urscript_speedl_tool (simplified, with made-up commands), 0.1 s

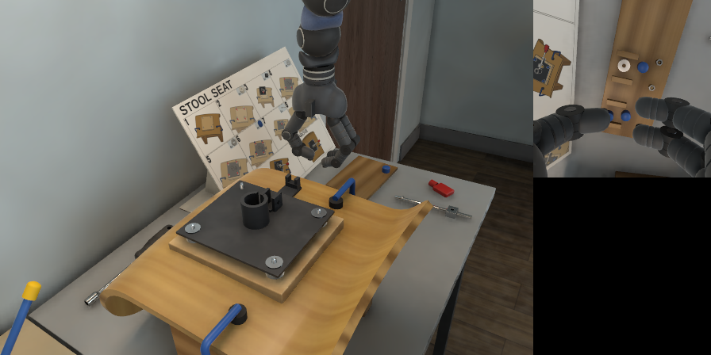R 79 502 838, 0 100 0, 87 0 -49, 23, tips 0 -23 158, 15 22 160, -15 22 160. Base. Camera 625, -4 54 84, 100 7 0

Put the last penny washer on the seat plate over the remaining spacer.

speedl(in_tool([0.109, 0.079, 0.132, 0.00, -0.02, -0.25]), a=5)
rq_move(217)
set_thumb([0.000, 0.000, 0.000])
set_index([0.000, 0.000, 0.000])
set_middle([0.000, 0.000, 0.000])
set_base([0.000, 0.000, 0.00])
